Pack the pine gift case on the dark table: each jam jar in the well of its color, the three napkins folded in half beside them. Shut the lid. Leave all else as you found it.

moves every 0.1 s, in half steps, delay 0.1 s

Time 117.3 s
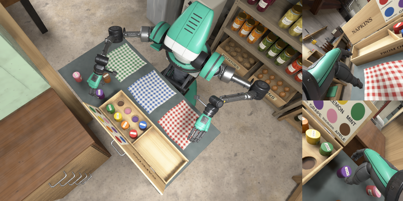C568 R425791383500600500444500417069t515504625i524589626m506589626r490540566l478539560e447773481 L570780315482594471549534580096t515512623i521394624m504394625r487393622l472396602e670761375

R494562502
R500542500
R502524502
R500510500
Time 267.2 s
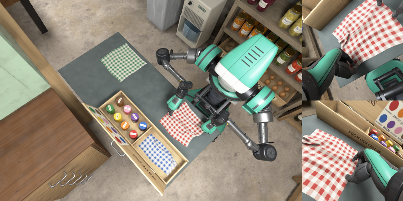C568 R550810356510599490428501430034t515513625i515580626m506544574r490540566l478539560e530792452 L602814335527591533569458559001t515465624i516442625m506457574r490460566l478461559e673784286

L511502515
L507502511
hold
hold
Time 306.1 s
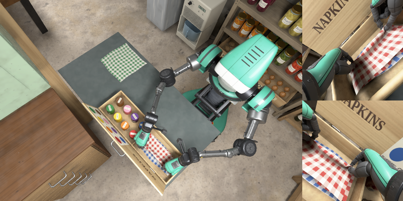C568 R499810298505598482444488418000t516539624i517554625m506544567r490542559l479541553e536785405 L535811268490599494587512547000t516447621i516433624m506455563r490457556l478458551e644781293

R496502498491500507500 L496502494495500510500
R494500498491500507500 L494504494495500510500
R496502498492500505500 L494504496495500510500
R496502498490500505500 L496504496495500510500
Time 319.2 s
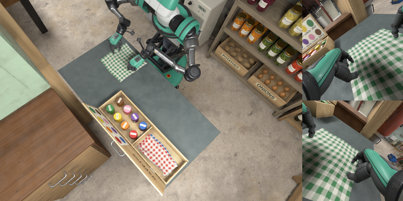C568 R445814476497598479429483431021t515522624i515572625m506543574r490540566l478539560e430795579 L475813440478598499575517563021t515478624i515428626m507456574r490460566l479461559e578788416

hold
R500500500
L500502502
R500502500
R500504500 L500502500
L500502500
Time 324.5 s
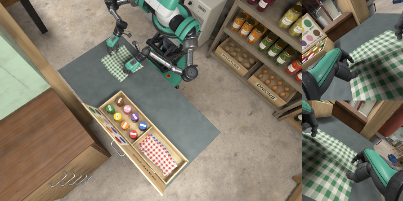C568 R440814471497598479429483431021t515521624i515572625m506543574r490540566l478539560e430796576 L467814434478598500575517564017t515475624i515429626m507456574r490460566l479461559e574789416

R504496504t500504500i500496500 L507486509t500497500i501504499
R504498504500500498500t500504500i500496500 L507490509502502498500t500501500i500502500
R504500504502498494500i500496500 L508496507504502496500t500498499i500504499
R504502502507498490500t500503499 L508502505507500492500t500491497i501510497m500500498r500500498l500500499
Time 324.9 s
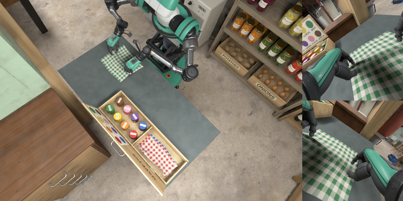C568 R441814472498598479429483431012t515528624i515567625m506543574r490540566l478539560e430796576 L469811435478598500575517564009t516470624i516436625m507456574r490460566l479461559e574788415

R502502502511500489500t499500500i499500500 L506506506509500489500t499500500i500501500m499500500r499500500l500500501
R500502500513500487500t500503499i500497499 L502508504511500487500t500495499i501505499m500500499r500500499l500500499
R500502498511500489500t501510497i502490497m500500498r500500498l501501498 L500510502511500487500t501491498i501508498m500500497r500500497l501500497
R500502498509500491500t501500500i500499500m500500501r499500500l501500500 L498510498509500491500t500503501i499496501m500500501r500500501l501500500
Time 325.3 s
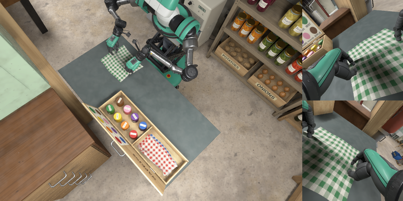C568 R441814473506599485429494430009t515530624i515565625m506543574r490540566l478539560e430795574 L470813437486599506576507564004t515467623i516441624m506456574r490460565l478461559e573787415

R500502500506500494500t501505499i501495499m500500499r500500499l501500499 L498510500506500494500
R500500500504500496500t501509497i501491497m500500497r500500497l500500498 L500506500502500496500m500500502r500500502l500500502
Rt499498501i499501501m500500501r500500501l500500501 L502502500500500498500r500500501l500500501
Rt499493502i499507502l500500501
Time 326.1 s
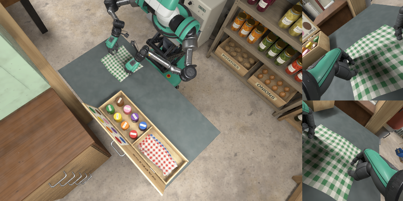C568 R441815473511599491429501430008t515530624i515564625m507543574r490540566l479539559e429795572 L470815436491599511576500564008t515470624i515437625m506456574r490460566l479461559e571788416

R500504500 L500504500
R500504502
R500504502 L500504500i500499500
R500504500
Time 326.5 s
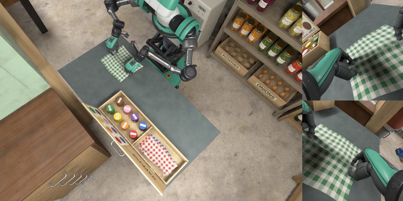C568 R441815473511599491429501430008t515530624i516563625m507544575r490540566l479539559e429795572 L470815436491599511576500565008t515470624i515437625m506456574r490460566l479461559e571788416

R500506500
Li500499500
Rt500499501
Lt500500501
Ri499500501 Li499499501
Rt500503500i500497500 Lt500497500i500502500
Rt500505500i500495500 Lt500495500i500505500
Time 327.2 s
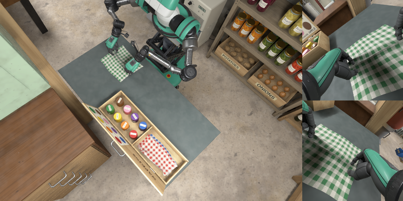C568 R441815473511599490429501430008t515531624i515564625m507544575r490540566l479539559e429795572 L471815436491599511576500565008t515470625i515436625m506456574r490460566l479461559e571788416

Ri501494500 Lt500494500i501506500
Rt500506500i501494500 Li501505500
Rt500507499 Lt500499499i501505500
Rt500506500i500498499 Li500506500
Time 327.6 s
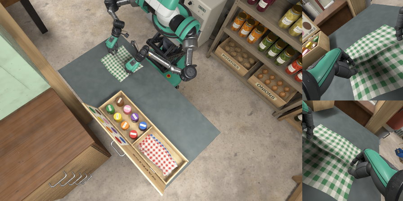C568 R441815473510599490429500430002t515535625i516561627m507544575r490540566l479539559e429795572 L471815437491599511576500564004t515468625i516442626m506456574r490460566l479461559e571788416

Rt500505500
Rt500504500 Li501506499
Rt500506500 Li501507498
Rt500507499
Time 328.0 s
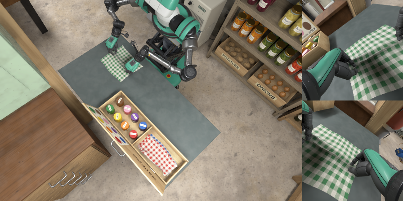C568 R441815473510599490429500430000t515540625i515561626m507544575r490540566l479539559e429795572 L470815436491599511576500564002t515468624i516447626m506456574r490460566l479461559e571788416

hold
Rt500505498i501494499
Rt501511495i502489496m500500497r500501498l500500498 Lt500499500i500498500
Rt502516493i503484494r500500497 Lt501493498i501504498m500500499r500499499l500500499
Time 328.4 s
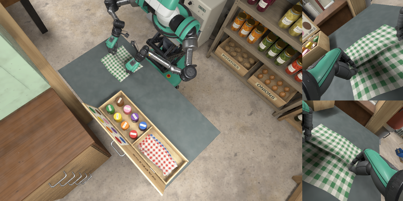C568 R442815473511599490429501430000t515543625i516558625m507544575r490540566l479539559e429795572 L471815437491599511576500564000t515467624i517451625m506456574r490460566l479461559e571788416

Rt502517493i503485494m500500497l501500497 Lt501487496i502510496m500500497r500500497l500500497
Rm500500497r500500497 Lt501484495i502513495l501500497
Rm500500497r500500497l501501497 Lm500500497r500500497
Rm500500497 Lm500500497r500500497l501499498
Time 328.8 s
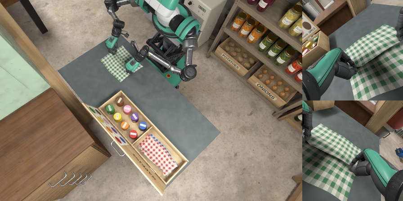C568 R441815473511599490429501430000t516542624i517556625m507544570r490540562l479539556e429795572 L471815437491599511576500564000t515466624i517452624m506456571r490460563l479461557e571788416

Rm500500497r500500497l500500498 Li502513494m500500497l500500498
Rm500500497l500500498 Lm500500497r500500497l500500498
Rm500500497r500501497l500500498 Lm500500497r500500497l500500498
Rm500500497l500501498 Lm500500497l500499498
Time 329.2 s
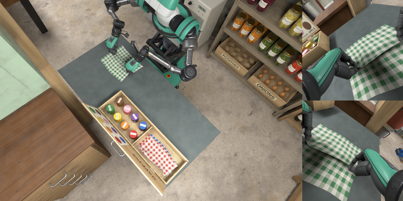C568 R441815473511599490429501430000t516543624i517556625m507544567r490540559l479540553e429795572 L471815437491599511576500565000t516466624i521453624m506456568r490460560l479460554e571788416

Rm500500497 Lt501485495m500500497r500499497l500499498
Rr499501498l500501499 Lm500500497l500499498
Rm500501498l500501499 Lm500499498
Rt501516494i501487495 Lt501486496i498511495r500499499l500499499
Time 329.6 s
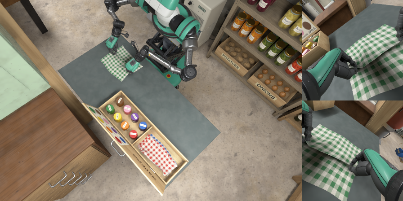C568 R441815473511599490429501430000t516542624i517556625m507544564r490541557l479541552e429795572 L471815437491599511576500565000t516466624i521454624m506456564r490459558l478459552e571788416

R500502498t501515494r500502499l500501499 L498500500i498510496m500499499l500499499
R500500498i501488496 L498498500t500487496i497509496r499499499
R498496498t501514495 L498494498t501486496i497510495r499499499
R500492498 L500490498t503485496i501512495r499498499
R502486500i502489496 L502486500t503485496
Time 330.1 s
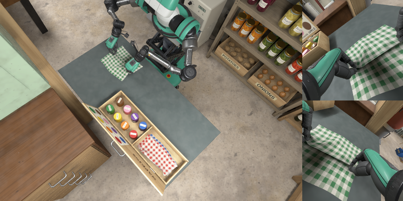C568 R441815473511599491429501430000t515543624i516556625m507545563r490543556l478542551e429795572 L470815437491599511576500565000t513466624i518453624m506455563r490458556l478458551e571788416

R502482500t501514495 L502484502
R500480500 L500480502
R498480500i501489496 L500480500
R500478500 L500478500
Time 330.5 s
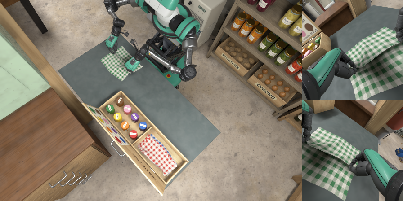C568 R442812473511599491429501430000t516542625i517556625m507545562r490543556l478542551e429794571 L470811436491599511576500565000t513465624i517453624m506455563r490457556l478458551e570787415

R500480502 L500480500
R500482502 L500482500
R500486500 L500488500
Rt501513495 L500492500
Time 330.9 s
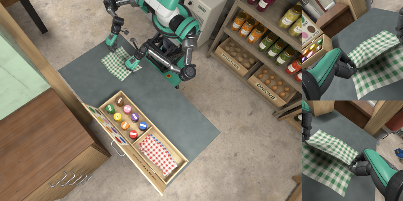C568 R441808473511599491429501430000t515542625i516556625m507545562r490543556l478542551e429793570 L470807436491599511576500565000t513465624i517453624m506455563r490457556l478458551e569785415

hold
hold
Li502512495
hold
hold
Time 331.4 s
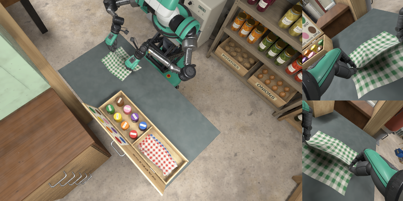C568 R441807473511599491429501430000t515542625i516556625m507545562r490543556l478542551e428793569 L470806436491599511576500565000t513465624i519453624m506455563r490457556l478458551e569785415

hold
R500502500
hold
R500500500
hold
Ri502490496
R500496500t501512496 L500496500t502487496i499511495
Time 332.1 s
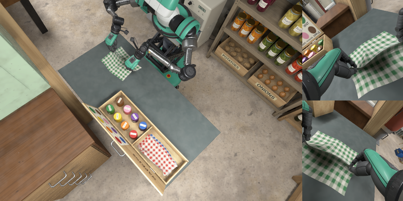C568 R441807472511599491429501430000t515542625i516556625m507545562r490543556l478542551e428793569 L470806436491599511576500565000t514465624i520453624m506455563r490457556l478458551e569785415

R500490500i501491497 L500490500i499510495
R500480500t501511496i501491497 L500482500t502488497
R498472498 L500474500i498509496
R496464498 L500466500
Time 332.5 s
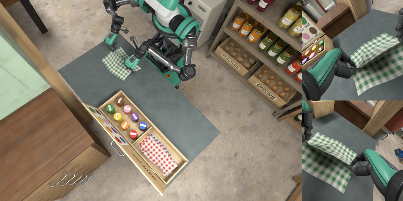C568 R441804472511599491429501430000t515543625i516556625m507545562r490543556l478542551e428792568 L470804436491599511576500565000t512464624i517451625m506455563r490457556l478458551e568784415

R496456498i501492497 L498458500t504490497
R496448496 L498450498
R494442494500498500500 L494444494
R493440489498496502500 L493440491498502498500e480468499
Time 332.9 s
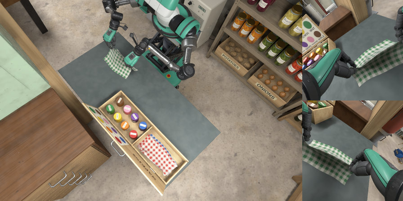C568 R440796472511599491429501430000t515543624i516557625m507545562r490543556l478542551e427789564 L470796436491599511576500565000t513464624i518451625m506455563r490457556l478458551e566781415

R489442487498496502500 L491442489496502498500e478464501
R485442483498494502500 L487444485494502500500
R485442481498492502500t501510496 L485446483492502499500
R483446479498492502500 L483446481492504497500
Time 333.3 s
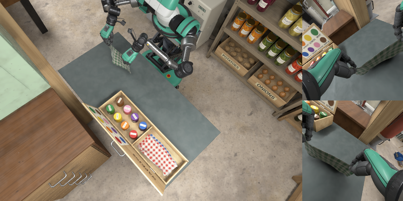C568 R438784469510599490431499428000t515543624i516557625m507545562r490543556l478542551e427783559 L468784433492599508577501564000t513464624i518452625m506455563r490457556l478458551e561775415

R481446479498492504500 L483446479492504497500
R481446477498490504500e500466476 L483446479492502497500
R483446477498490504500 L483446481492502499500
R483452481498492504500 L485452483492504499500
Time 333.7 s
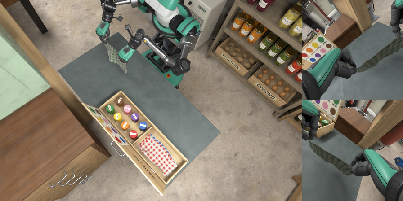C568 R434771463509599489437497423000t515542624i516556625m507545562r490543556l478542551e427777553 L464771428495600502579503562000t512464624i518452625m506455563r490457556l478458551e555768416

R487458483498494504500 L487458483492504499500
R489466485498494502500 L489466487
R491472489498496502500 L491474489496500500500
R494482494 L494482494496500500500
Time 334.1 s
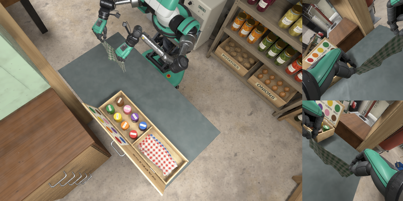C568 R431763459508599489441495419000t515542624i516556625m507545562r490543556l478542551e428771548 L461763425495600499580505560000t512464624i518452625m506455563r490457556l478458551e551763418

R496488496500498502500t501510497 L498490496
R498494498 L500494498
hold
L500498500
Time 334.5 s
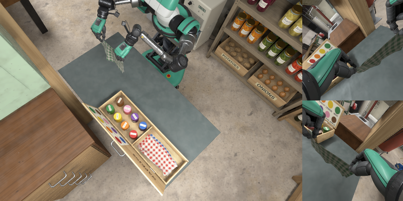C568 R430761458507599489442495419000t515543624i516557625m507545562r490543556l478542551e428770547 L460761424496600497580505560000t512464624i518452625m506455563r490457556l478458551e549761418

R500498502
hold
hold
hold
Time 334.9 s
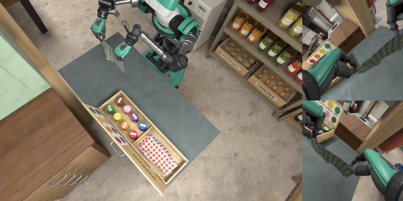C568 R430760458507599489442495419000t515543625i516557625m507545562r490543556l478542551e428770547 L460761424495600497580505560000t512464624i518452625m506455563r490457556l478458551e549761418

hold
hold
hold
hold
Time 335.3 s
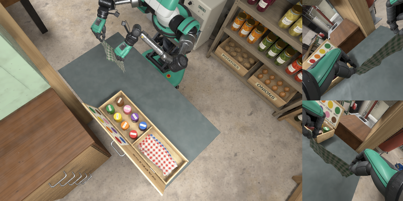C568 R430760458507599489442495419000t515543625i516557625m507545562r490543556l478542551e428770547 L460761424495600497580505560000t512464624i518452625m506455563r490457556l478458551e549761418

hold
hold
hold
hold
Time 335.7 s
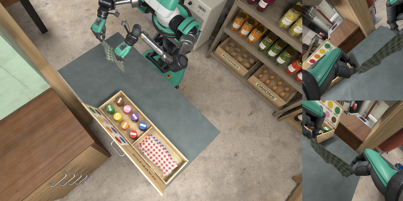C568 R430760458507599489442495419000t515543625i516557625m507545562r490543556l478542551e428770547 L460761424495600497580505560000t512464624i518452625m506455563r490457556l478458551e549761418

hold
hold
R498498498 L498498498
R492496493 L494498494
R487496487 L489496487
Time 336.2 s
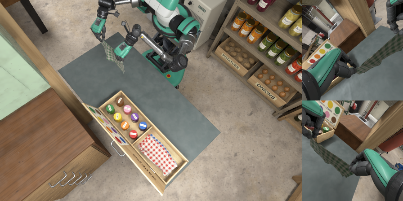C568 R429760458507599489442495419000t515543625i516557625m507545562r490543556l478542551e428770546 L460761423495600497580505560000t512464624i518452625m506455563r490457556l478458551e549761418

R483496481 L483496481
R480494473 L476494474e488486507
R474492468 L472492470500502500500
R472492468 L472492470
